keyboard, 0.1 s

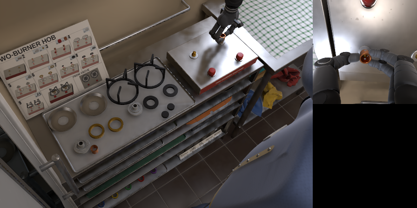R 378 1136 1106, 1 100 0, -82 1 -57, 20, tips 0 -23 158, 15 19 160, -15 20 160. Base. Camera 1229, 4 85 53, 100 -4 0

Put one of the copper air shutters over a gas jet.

> f3 x15
